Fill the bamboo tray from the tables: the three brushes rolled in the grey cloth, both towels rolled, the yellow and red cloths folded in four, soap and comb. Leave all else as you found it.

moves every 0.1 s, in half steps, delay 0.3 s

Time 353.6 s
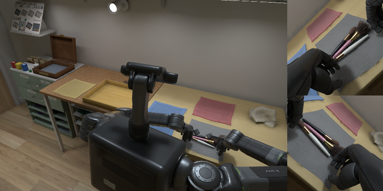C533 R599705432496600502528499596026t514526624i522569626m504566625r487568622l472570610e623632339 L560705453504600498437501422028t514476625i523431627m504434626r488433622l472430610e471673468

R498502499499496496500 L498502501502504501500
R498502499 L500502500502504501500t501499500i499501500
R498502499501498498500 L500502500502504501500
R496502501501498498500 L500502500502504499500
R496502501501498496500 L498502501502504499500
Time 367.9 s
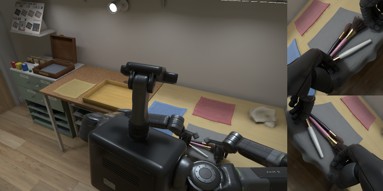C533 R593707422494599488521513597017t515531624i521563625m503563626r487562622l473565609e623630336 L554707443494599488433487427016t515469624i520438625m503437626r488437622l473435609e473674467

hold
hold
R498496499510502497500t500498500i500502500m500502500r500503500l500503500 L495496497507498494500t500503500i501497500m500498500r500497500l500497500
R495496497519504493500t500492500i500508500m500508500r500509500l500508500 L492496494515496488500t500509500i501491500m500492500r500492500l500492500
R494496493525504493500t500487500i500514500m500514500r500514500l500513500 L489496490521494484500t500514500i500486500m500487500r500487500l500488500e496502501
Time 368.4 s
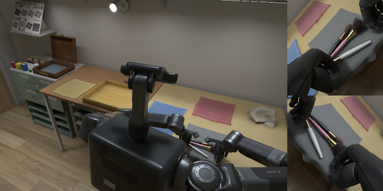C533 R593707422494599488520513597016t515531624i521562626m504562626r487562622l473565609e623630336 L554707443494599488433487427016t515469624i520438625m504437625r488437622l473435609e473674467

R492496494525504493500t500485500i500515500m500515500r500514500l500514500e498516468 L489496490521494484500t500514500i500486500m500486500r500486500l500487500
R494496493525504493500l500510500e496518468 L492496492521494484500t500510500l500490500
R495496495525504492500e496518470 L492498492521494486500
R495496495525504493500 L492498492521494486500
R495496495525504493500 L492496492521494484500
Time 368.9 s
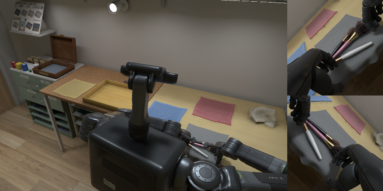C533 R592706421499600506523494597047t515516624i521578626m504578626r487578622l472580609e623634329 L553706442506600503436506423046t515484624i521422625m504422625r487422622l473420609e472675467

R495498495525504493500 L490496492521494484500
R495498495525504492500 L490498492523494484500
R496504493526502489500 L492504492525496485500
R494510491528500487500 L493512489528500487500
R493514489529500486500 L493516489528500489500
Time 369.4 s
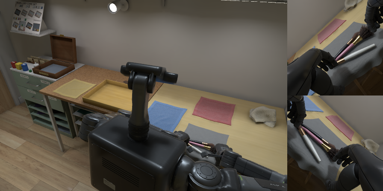C533 R592706421506596527526472593050t515514624i521579626m504580626r487579622l472582609e621639322 L552705441518596522443528423050t515486624i521421625m504421625r487420622l473418609e472677466

R493514489529500486500 L493516489528500487500
R496516491529500486500 L494514491528500487500
R494516491529500486500 L494516491528500487500e498528478
R494516491529500486500 L494518491528500487500e492540471
R494514491528500487500 L493518489528500487500e488544468
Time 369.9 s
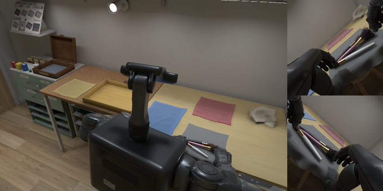C533 R591709420516587547522451584050t515514624i521579626m504580626r487579622l472582609e620645318 L551708439528587541447550431050t515486624i521421625m504421625r487420622l473418609e473680463

R492514492528498487500 L494516491529500486500e486540469
R492516492529498486500 L494516491529500486500e485538467
R494518491529500484500 L494518491528500487500e483538467
R494516493528500487500 L496516493526500487500e484536469
R498510501516500492500 L500512500518500491500e484526477
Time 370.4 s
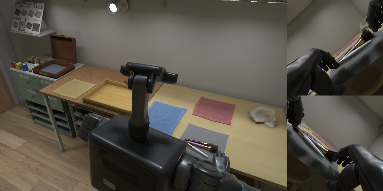C533 R590712418525571566515430570050t515514624i521579626m504580626r487579622l472582609e618653318 L550712438537571560454570446050t515486624i521421625m504421625r487420622l473418609e472688457

R503506510507500496500 L502506508e484514488
R506502515 L506502515e486508495
R508502516 L506502517e487506497
R508502514 L506504517e486508495
R506500515 L506502515e488506495
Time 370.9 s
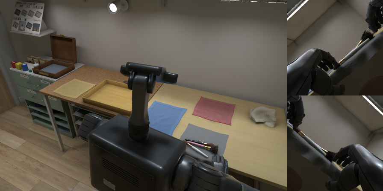C533 R590715418530558576509419558050t515514624i521579626m504580626r487579622l472582609e617660322 L551715438542558570460581457050t515486624i521421625m504421625r487420622l473418609e467695451

R503500510
hold
L498500501
hold
hold
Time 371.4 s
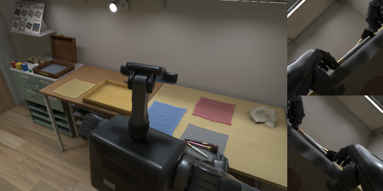C533 R592716422530558576509419558050t515514624i521579626m504580626r487579622l472582609e617661324 L552716441542558570460581457050t515486624i521421625m504421625r487420622l473418609e464697450

R501498504 L501498504e497504497
R502498508 L504498507e492508494
R503498512 L505498511e490508492
R503498512498498501500 L503500512498500501500e490508494
R502494508 L502496508e495504497
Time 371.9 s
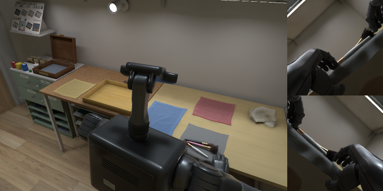C533 R593716422530558576509419558050t515514624i521579626m504580626r487579622l472582609e617661324 L553716441542558570460581457050t515486624i521421625m504421625r487420622l473418609e464697450

R501492502500500500500 L499494504
R498490501 L500490500
R498492499 L498492501
R498492499 L498492499
R498492499 L497494497
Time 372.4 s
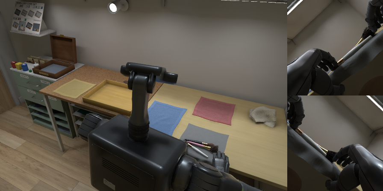C533 R593715424529558576509419559050t515514624i521579626m504580626r487579622l472582609e618660325 L554715443542559569459580456050t515486624i521421625m504421625r487420622l473418609e462698449

R498494499 L497494497
R497494497t500501500e502492501 L497494497
R497492497 L495492497
R495490497 L495492497
R495490497t500502500 L495492497
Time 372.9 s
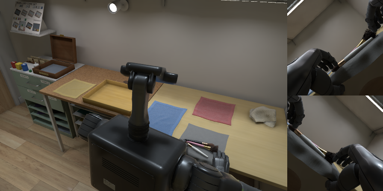C533 R593714423529558576509419558051t515513624i521579626m504580626r487579622l472582609e618660324 L554714443542559569459580456050t515486624i521421625m504421625r487420622l473418609e462698449

R495490497 L497490497
R498490499 L498488499
R500488500 L500488500
R500488500t499500500 L498488501
R498486501 L498488501
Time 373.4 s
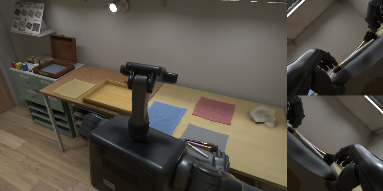C533 R592712422529558576509419558050t515515624i521579626m504580626r487579622l472582609e618658323 L553712442542559569459580456050t515486624i521421625m504421625r487420622l473418609e462698449

R498486501 L498486501
R498486501 L498486501
R498488501 L498488499
R498488501 L498488501e497506495
R498486501 L498488501e493510489
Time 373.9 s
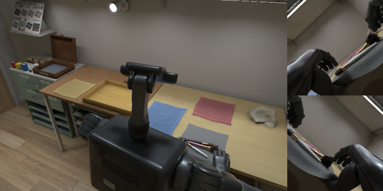C533 R593709422529558576509419558050t515515624i521579626m504580626r487579622l472582609e618657322 L553709442542559569459580456050t515486624i521421625m504421625r487420622l473418609e463697450

R498486499 L498488501e491510490
R498486499t501500500 L498486501e496506493
R500488500 L498486501e499502498
hold
hold
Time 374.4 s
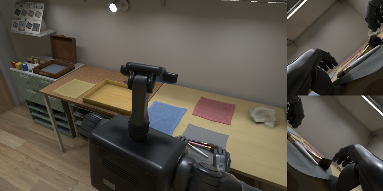C533 R593707422529558576509419558050t514515624i521579626m504580626r487579622l472582609e618656321 L553707442542559569459580456050t515486624i521421625m504421625r487420622l473418609e461699448

hold
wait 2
Rt500503500i500497500m500497500r500497500l500497500 Lt500497500i500503500m500503500r500503500l500502500
R496500499t500505500i500495500m500495500r500495500l500495500 L498500499t500494500i500505500m500505500r500505500l500504500
R495502497i500495500m500495500l500495500 L497502497i500505500r500505500l500504500
R497502497t500504500i500494500m500494500r500495500l500495500 L497504497t500495500i500505500m500505500r500505500l500504500
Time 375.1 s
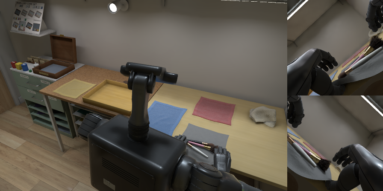C533 R593706422529558576509419558050t515515624i521579626m504580626r487579622l472582609e618655321 L553706442542559569459580456050t515486624i521421625m504421625r487420622l473418609e461699448

R497502497t500504500i500494500m500494500r500495500l500495500 Lt500496500i500505500m500505500r500505500l500504500
R498502499t500504500i500494500m500494500r500495500l500495500 L498502499t500496500i500505500m500505500r500505500l500504500
R498504499t499504500i500494500m500494500r500495500l500495500 L497504497t500496500i500505500m500505500r500505500l500504500
R498502499t499504500i500494500m500494500r500495500l500495500 L497504497t500496500i500505500m500505500r500505500l500504500
R497502497t500499500i500494500m500494500r500495500l500495500 L498502499t500496500i500505500m500505500r500505500l500505500
